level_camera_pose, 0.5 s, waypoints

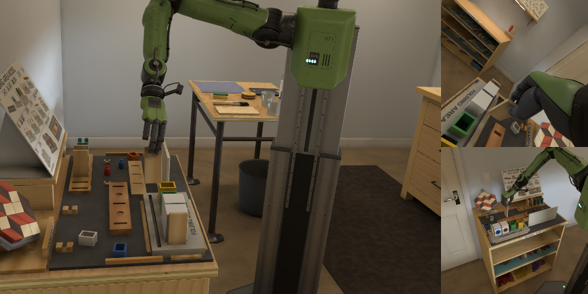R -142 461 1220, -8 98 -16, 24 -14 -96, 4, tips 15 37 124, 22 56 125, 4 56 124, -10 40 66. Base. Camera 701, 3 34 94, 100 -8 0
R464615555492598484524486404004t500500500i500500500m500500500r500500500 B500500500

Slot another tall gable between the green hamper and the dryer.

R479616554487599494522497402000t500513495i499493497m500495497
